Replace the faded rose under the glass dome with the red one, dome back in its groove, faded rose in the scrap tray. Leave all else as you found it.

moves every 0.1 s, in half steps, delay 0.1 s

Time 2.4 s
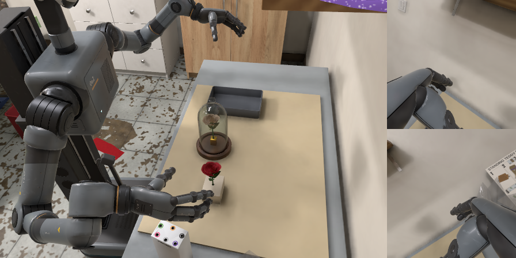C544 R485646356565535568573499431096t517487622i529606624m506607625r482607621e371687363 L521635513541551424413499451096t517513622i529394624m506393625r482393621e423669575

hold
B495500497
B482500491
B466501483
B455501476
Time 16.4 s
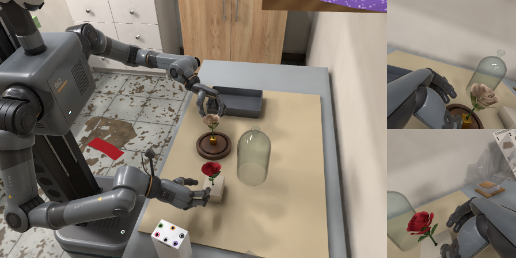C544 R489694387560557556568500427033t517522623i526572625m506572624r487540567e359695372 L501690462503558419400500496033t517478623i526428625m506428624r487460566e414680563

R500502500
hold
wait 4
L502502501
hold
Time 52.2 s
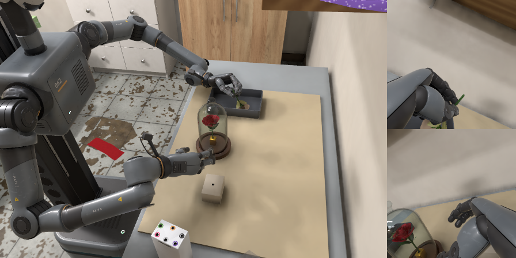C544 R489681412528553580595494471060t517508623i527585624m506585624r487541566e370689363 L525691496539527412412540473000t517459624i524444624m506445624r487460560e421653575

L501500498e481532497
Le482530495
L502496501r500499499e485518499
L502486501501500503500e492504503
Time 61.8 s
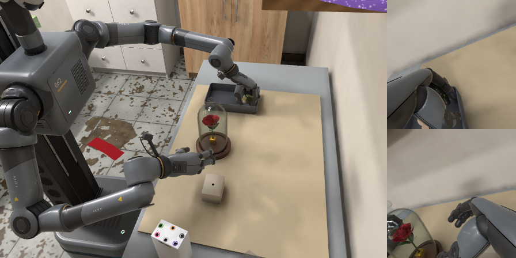C544 R489681412528553580595494470060t517508623i527585624m506585624r487541566e370688363 L537704495499597477400500505024t517473623i525432624m506433624r487460566e441651559

L499482502
L501466503
L501454503
L500446504
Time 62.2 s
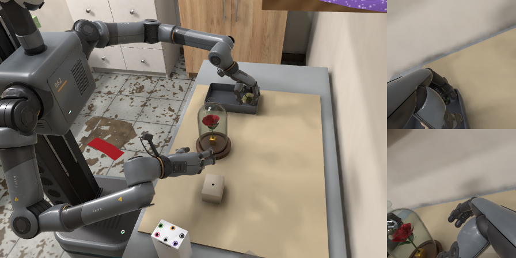C544 R489681412528553580595494470060t517508623i527585624m506585624r487541566e370688363 L537700495499597477400500505027t517475623i525431624m506432624r487459566e441649559

L500428504
L499414502
L492410507
L480412512497498501500
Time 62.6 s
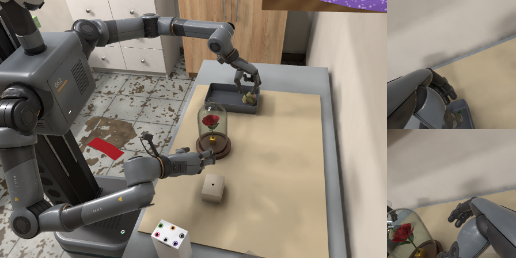C544 R489681412528553580595494470060t517508623i527585624m506585624r487541566e370688363 L537686496499597477400500505027t517475623i525431624m506432624r487459566e442643561

L460426531489490499500e465480543
L439442546480484499500e438478565
L426456559478482500500e418470575
L422460562478482500500
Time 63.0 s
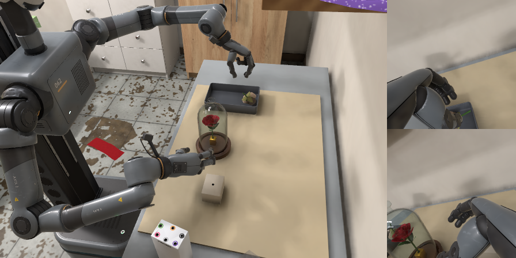C544 R489681412528553580595494470060t517508623i527585624m506585624r487541566e370689363 L529669502502595470400501498027t517475623i525431624m506432624r487459566e434637570

L426468554479482501500
L437474545482486500500
L454482533486490502500
L469488522490494502500
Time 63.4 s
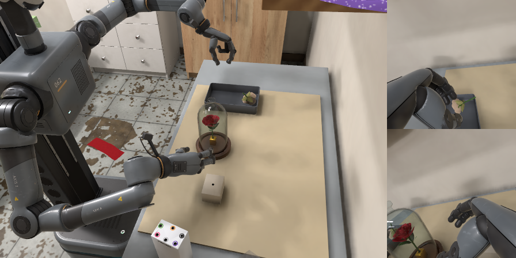C544 R489681413528553580595494470060t517508623i527585624m506585624r487541566e370688363 L514662513508590457401501485027t517475623i525431624m506432624r487459566e415626583

L486494511
hold
hold
hold
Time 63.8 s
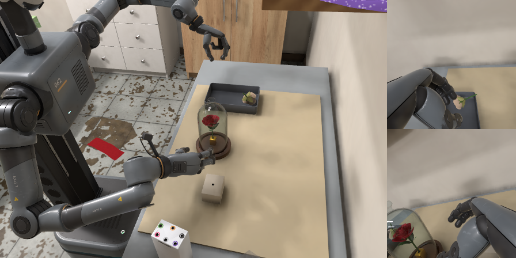C544 R489681412528553580595494470060t517508623i527585624m506585624r487541566e370688363 L510660516509588454402500482027t517475623i525431624m506432624r487459566e409620585

hold
L500500500500498500500
hold
hold
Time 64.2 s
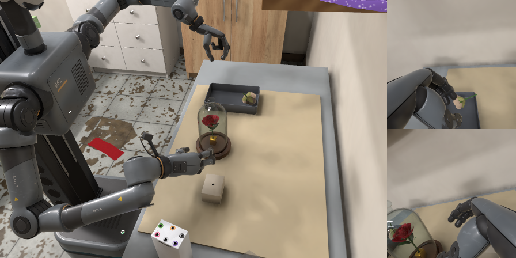C544 R489681412528553580595494470060t517508623i527585624m506585624r487541566e370688363 L510660515509588454402500482027t517475623i525431624m506432624r487459566e409620585

hold
hold
hold
hold
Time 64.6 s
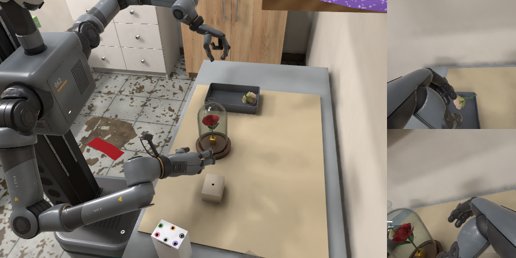C544 R489681412528553580595494470060t517508623i527585624m506585624r487541566e370688363 L510660515509588454402500482027t517475623i525431624m506432624r487459566e409620585

hold
hold
hold
hold
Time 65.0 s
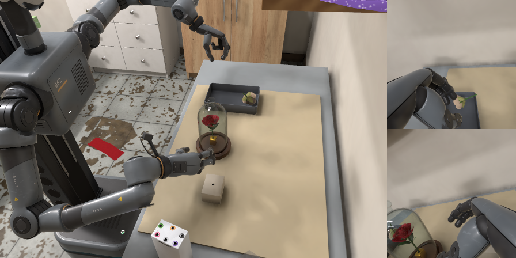C544 R489681412528553580595494470060t517508623i527585624m506585624r487541566e370688363 L510660515509588454402500482027t517475623i525431624m506432624r487459566e409620585

done
